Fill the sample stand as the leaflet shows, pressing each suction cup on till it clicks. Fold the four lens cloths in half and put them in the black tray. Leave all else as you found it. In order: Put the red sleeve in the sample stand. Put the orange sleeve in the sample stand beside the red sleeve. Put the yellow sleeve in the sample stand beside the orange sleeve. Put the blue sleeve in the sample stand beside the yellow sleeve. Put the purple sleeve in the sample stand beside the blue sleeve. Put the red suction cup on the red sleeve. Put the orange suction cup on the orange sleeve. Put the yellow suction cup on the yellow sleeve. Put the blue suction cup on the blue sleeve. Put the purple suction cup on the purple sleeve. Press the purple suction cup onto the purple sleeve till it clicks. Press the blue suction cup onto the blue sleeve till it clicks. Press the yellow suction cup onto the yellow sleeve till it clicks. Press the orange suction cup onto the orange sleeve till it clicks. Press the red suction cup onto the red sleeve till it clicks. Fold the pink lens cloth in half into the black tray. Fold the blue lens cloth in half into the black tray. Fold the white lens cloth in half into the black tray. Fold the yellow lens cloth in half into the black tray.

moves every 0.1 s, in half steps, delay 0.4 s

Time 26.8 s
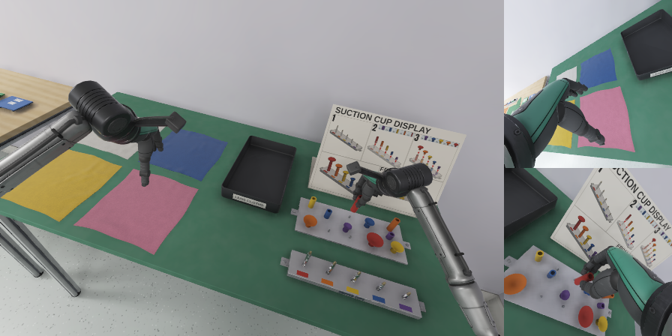C542 R591622364500600501529499596009t515533624i523556625m506558625r490542556l478542551e606604263 L452596357500600500503500400096t515512623i521394624m504394625r487393622l472396602e402575269

R428488434i498491497
R428488434
R428490434
R434494438
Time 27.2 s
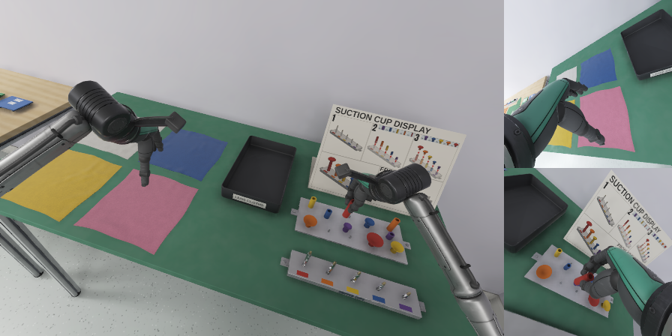C542 R578616352500600501529499596009t515533624i524556625m507558625r490542556l478542551e608604260 L452596357500600500503500400096t515512623i521394624m504394625r487393622l472396602e402575269

R440500445
R449504450
R456510454
R466510463
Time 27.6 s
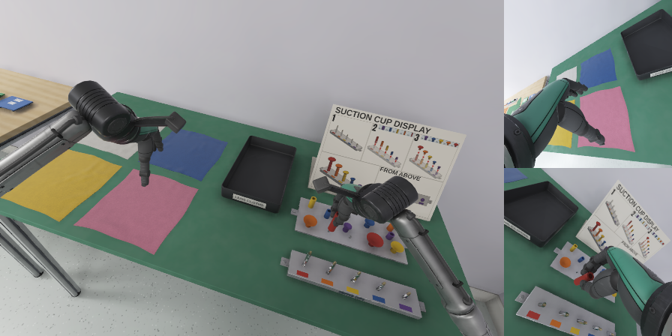C542 R563613338500600501529499596009t515533624i524556626m507558626r490542556l478542551e607606259 L452596357500600500503500400096t515512623i521394624m504394625r487393622l472396602e402575269

R479508476t501514496i499493498m499491496r500501500
R488504485
hold
Rt502515495i498494497
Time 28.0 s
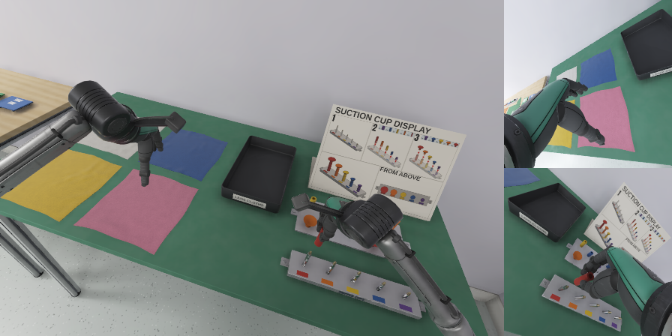C542 R553614328500600501529499596009t515533624i524556626m507558626r490542556l478542551e605609260 L452596357500600500503500400096t515512623i521394624m504394625r487393622l472396602e402575269

hold
hold
hold
R498502501
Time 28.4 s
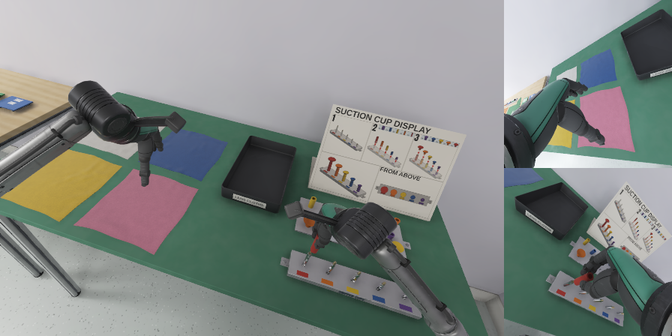C542 R551615326500600500529500596009t515533624i524556626m507558626r490543556l478542551e604611260 L452596357500600500503500400096t515512623i521394624m504394625r487393622l472396602e402575269

R498504501503500501500
R498510501
R500514500504500501500
R500514500
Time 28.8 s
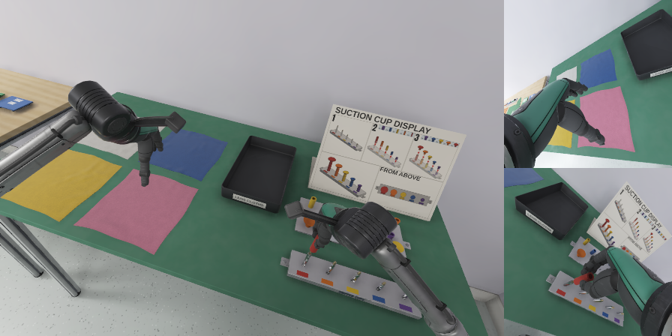C542 R551615326500600500529500596009t516533624i524556625m507558626r490543556l478542551e604611260 L452596357500600500503500400096t515512623i521394624m504394625r487393622l472396602e402575269

R500510500
hold
hold
R500500500
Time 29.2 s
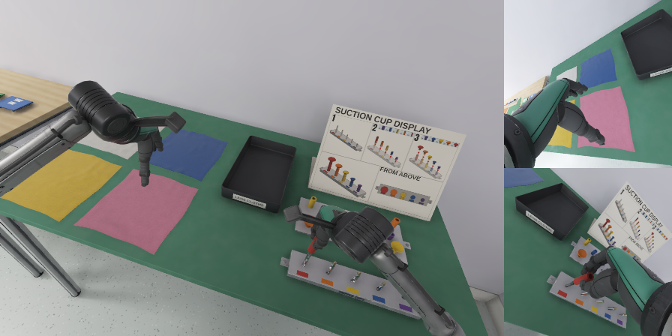C542 R551618326500600502529498596009t516533624i524556625m507558626r490543556l478542551e604611258 L452596357500600500503500400096t515512623i521394624m504394625r487393622l472396602e402575269

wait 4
R499502498499500498500
R497502499499500496500
R498504501499500496500
R500506500499500496500
R500508500
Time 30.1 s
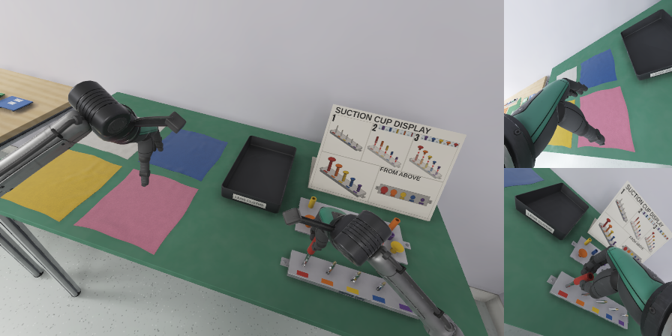C542 R551619326500600502529498596009t516533624i524556625m507558626r490543556l478542551e605612257 L452596357500600500503500400096t515512623i521394624m504394625r487393622l472396602e402575269

R500510500
R500512500
R499512498
R499512498
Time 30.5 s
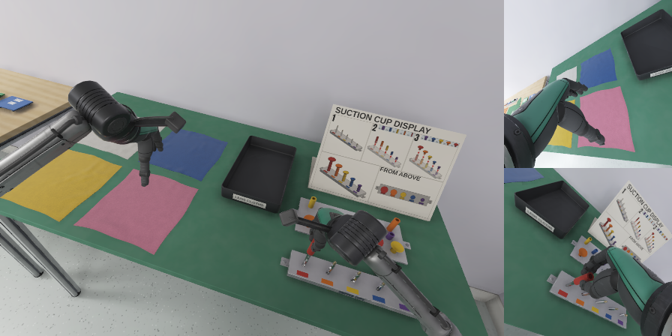C542 R550620326502600501529498596009t516533624i524556625m507558626r490543556l478542551e604612258 L452596357500600500503500400096t515512623i521394624m504394625r487393622l472396602e402575269

R500512500
R500512500
R500510500
R499510498
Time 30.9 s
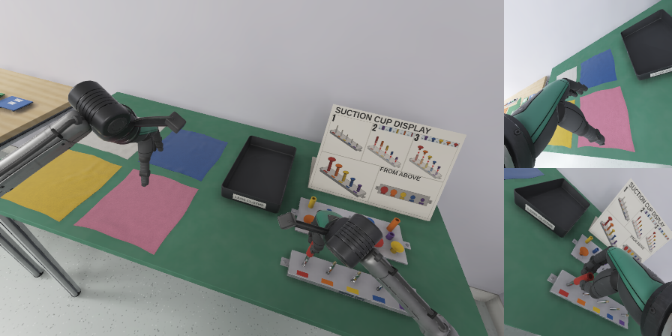C542 R550622326502600501529498596009t516533624i524556625m507558626r490543556l478542551e604613257 L452596357500600500503500400096t515512623i521394624m504394625r487393622l472396602e402575269

R500512500e507498495
R500512500t501514495i499494498
R500512500
R499512498
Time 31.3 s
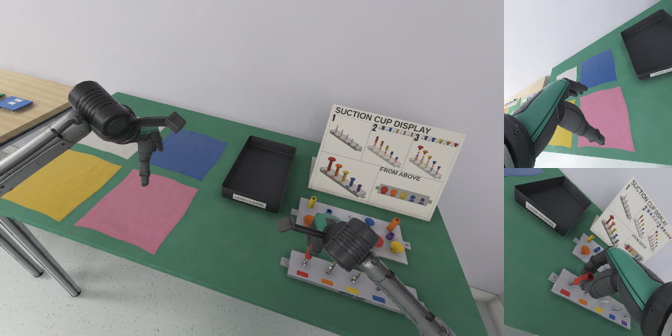C542 R550625326502600501529498596009t516533624i524556625m507558626r490543556l478542551e605613256 L452596357500600500503500400096t515512623i521394624m504394625r487393622l472396602e402575269

R499512498
R500510500
R500510500
R500512500
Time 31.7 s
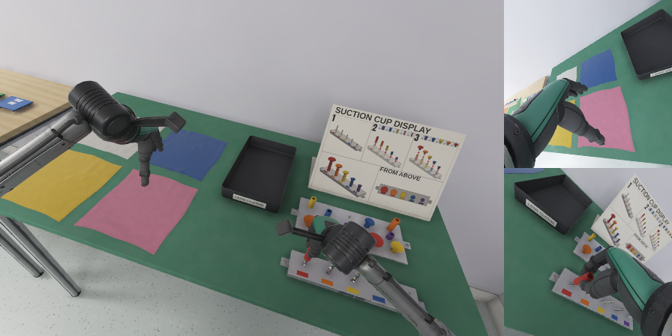C542 R550627326502600501529498596009t516533624i524556625m507558626r490543556l478542551e605613255 L452596357500600500503500400096t515512623i521394624m504394625r487393622l472396602e402575269

R502512499
R501512497
R499512498
R498512501
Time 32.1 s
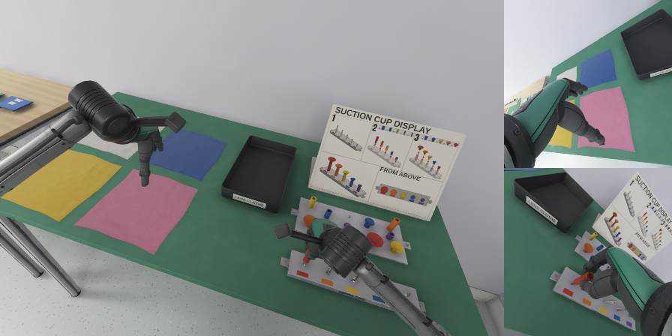C542 R550630326502600501529498596009t516533624i524556625m507558626r490543556l478542551e606614254 L452596357500600500503500400096t515512623i521394624m504394625r487393622l472396602e402575269

R500512500
R500510500
R499510498
R499510498
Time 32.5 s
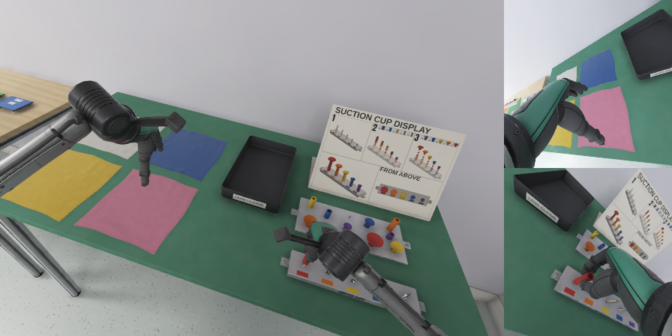C542 R550632326503600501529498596009t516533624i524557625m507558626r490543556l478542551e606615253 L452596357500600500503500400096t515512623i521394624m504394625r487393622l472396602e402575269

R500512500
R500510500
R500506500
hold
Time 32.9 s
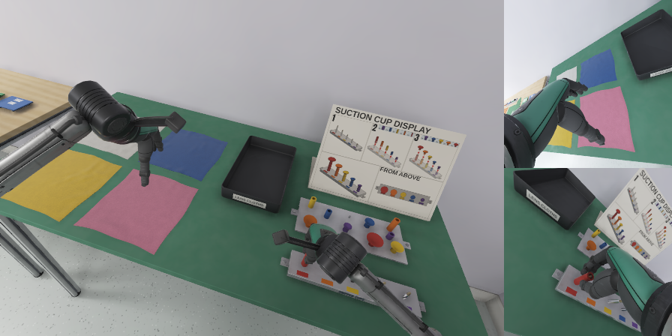C542 R550635326503600501529498596009t516533624i524557625m507558626r490543556l478542551e606615252 L452596357500600500503500400096t515512623i521394624m504394625r487393622l472396602e402575269

hold
Rt500511497i499496499m499493497
Rt500504499i500499500m500497499
Rt500499500i500501500m500501500
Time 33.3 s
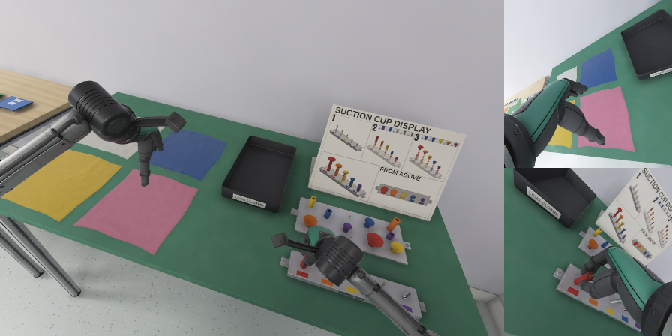C542 R550637326502600501529498596009t516533624i524557625m507558626r490543556l478542551e606616251 L452596357500600500503500400096t515512623i521394624m504394625r487393622l472396602e402575269

Rt500499500i500501500
Rt500499500i500502500m500502500
Rt500498500i500503500m500502500
Rt500494500i500507500m500507500r500499501l500499501
Rt500490500i500512500m500512500r500500503l500499504
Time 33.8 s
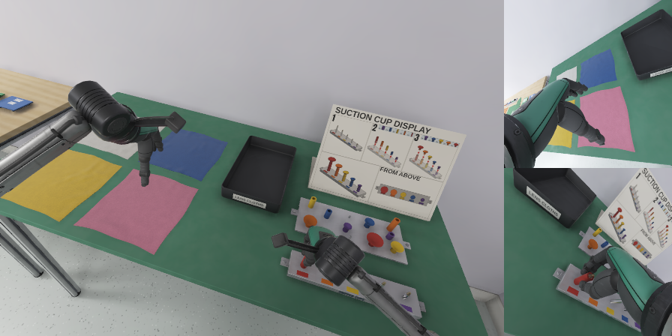C542 R550637326502600501529498596012t516531624i524558626m507559626r490543556l478542551e606616251 L452596357500600500503500400096t515512623i521394624m504394625r487393622l472396602e402575269

Rt499493500m500509499r500498506l500499503
Rt499497500r500499503l501499506
Rr500497504
Rr500498504l501499504
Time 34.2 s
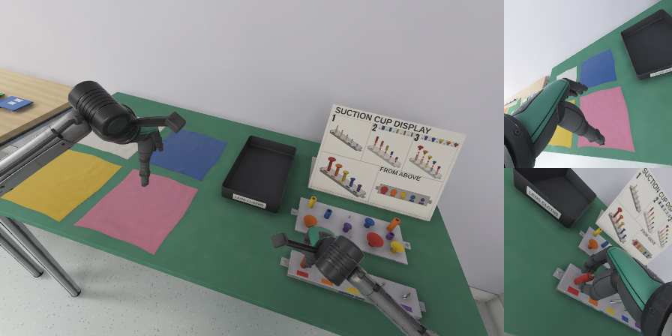C542 R550637326502600501529498596022t516527624i524563626m507564626r490543557l478541552e606616251 L452596357500600500503500400096t515512623i521394624m504394625r487393622l472396602e402575269

hold
hold
R499492498r500501501
R500482500498500501500
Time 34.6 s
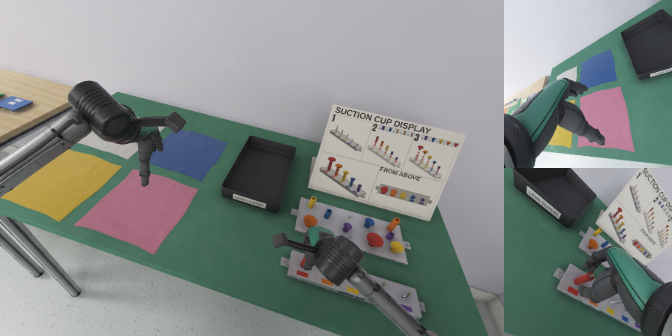C542 R550637326502600501529498596034t515522624i524571626m507571625r490540562l479539558e606616251 L452596357500600500503500400096t515512623i521394624m504394625r487393622l472396602e402575269

R500464500499500503500
R503450501499500503500
R507444502499500503500
R515444507499500503500
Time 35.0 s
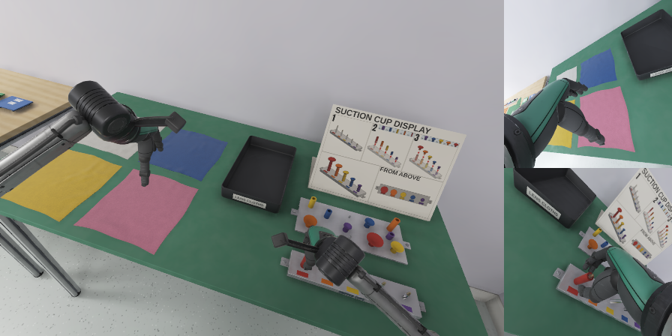C542 R550636326502600501529498596034t515522624i524571626m507571625r491540565l479539559e606616251 L452596357500600500503500400096t515512623i521394624m504394625r487393622l472396602e402575269

R536454517
R559464528
R577472537e532470489
R584478540e535470484
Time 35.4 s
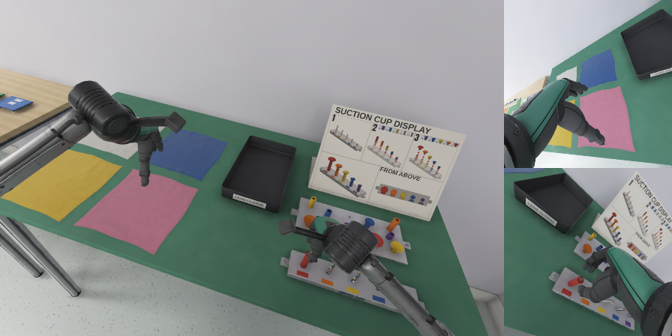C542 R551626327500600500529500596034t515522624i524571626m507571625r491540565l479539559e606614254 L452596357500600500503500400096t515512623i521394624m504394625r487393622l472396602e402575269

R588490539
R590500538
R590506538
R590508538
